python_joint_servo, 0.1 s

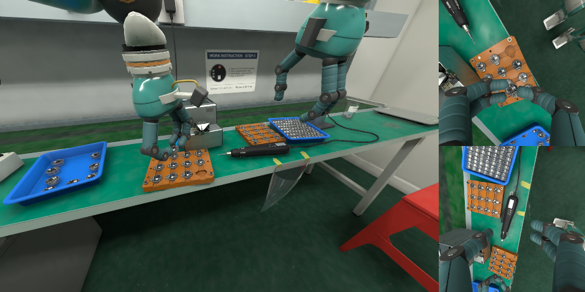R joints 57 78 -21 139 -108 98 57, 416 -268 156, 27 -3 -96, -95 -18 -26, 63, tips 0 -41 146, 12 39 147, -12 39 146. L joints 108 38 -85 105 -102 75 -124, 451 -19 71, 9 -6 -99, -80 59 -11, 13, tips 0 16 130, 12 -14 130, -12 -15 130. Torso joints 374. Base. Head -18 31. Camera 179 -28 238, 81 -27 -52, -31 -95 0
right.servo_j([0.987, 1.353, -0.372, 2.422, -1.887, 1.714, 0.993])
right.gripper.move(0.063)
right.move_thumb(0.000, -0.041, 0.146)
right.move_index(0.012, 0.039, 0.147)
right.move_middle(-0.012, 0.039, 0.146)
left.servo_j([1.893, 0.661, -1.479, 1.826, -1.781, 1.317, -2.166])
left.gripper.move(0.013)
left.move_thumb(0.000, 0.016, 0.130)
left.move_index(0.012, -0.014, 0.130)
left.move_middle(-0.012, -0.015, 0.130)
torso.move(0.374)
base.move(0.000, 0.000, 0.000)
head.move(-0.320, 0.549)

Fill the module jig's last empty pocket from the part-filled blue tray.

right.move_thumb(0.000, -0.040, 0.146)
right.move_index(0.012, 0.040, 0.147)
right.move_middle(-0.012, 0.039, 0.147)
left.servo_j([1.903, 0.575, -1.484, 1.703, -1.686, 1.353, -2.347])
left.gripper.move(0.000)
left.move_thumb(0.000, 0.013, 0.129)
left.move_index(0.012, -0.013, 0.129)
left.move_middle(-0.012, -0.012, 0.129)
head.move(-0.317, 0.549)
